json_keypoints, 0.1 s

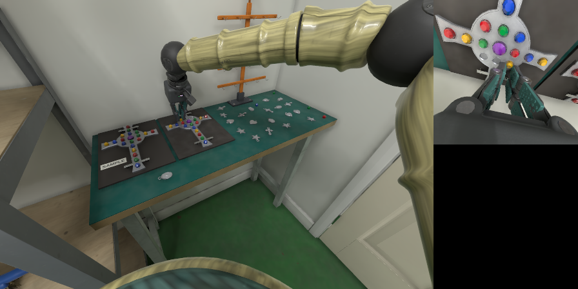R 552 479 37, 18 29 -94, -86 51 0, 11. Camera 123 44 368, 66 39 -64, 51 -86 0
{"arm": {"points": [530.4, 444.0, 149.8, 565.3, 471.4, 37.2, 538.2, 487.3, 37.1]}}

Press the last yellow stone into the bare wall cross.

{"arm": {"points": [530.6, 444.1, 151.5, 570.0, 468.9, 38.9, 534.0, 490.0, 38.7]}}
